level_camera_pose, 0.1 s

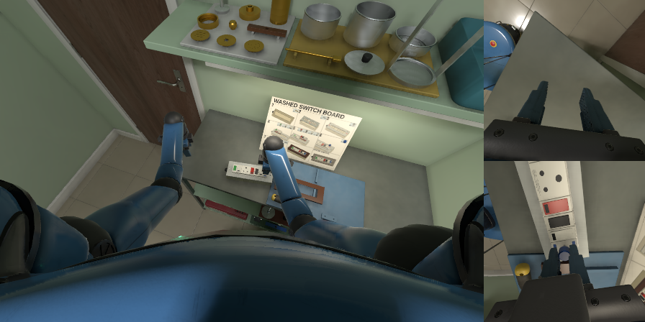R 120 820 386, 0 100 0, 17 0 99, 18. L -276 810 497, 0 100 0, -12 0 99, 50. Base. Camera 1752, 0 88 47, 100 0 0
R530705346500600500517500599018 L431702374500600500488500599050 B500500500

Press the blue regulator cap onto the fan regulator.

R530707347500600500517500599008
